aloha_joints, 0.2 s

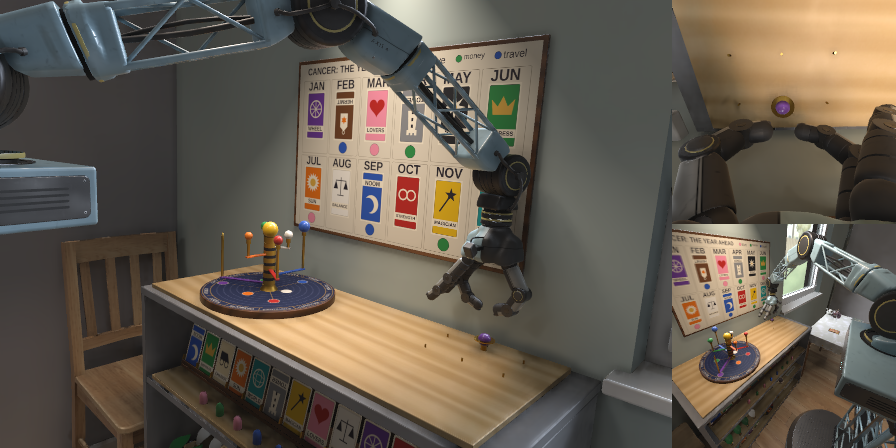R joints 35 68 5 60 -7 52 -107, 795 -465 975, 0 0 -100, 21 98 0, 26, tips 0 -26 158, 30 119 162, 0 23 160, -30 124 157. Torso joints 717. Camera -181 -782 1301, 80 58 -16, 59 -80 5
[0.609, 1.192, 0.095, 1.045, -0.115, 0.910, -1.859, 0.17, 0.000, -0.026, 0.158, 0.030, 0.119, 0.162, 0.000, 0.023, 0.160, -0.030, 0.124, 0.157, 0.717]

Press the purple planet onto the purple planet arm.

[0.610, 1.207, 0.095, 1.043, -0.117, 0.897, -1.859, 0.17, 0.000, -0.026, 0.157, 0.030, 0.124, 0.156, 0.000, 0.023, 0.160, -0.030, 0.125, 0.157, 0.716]
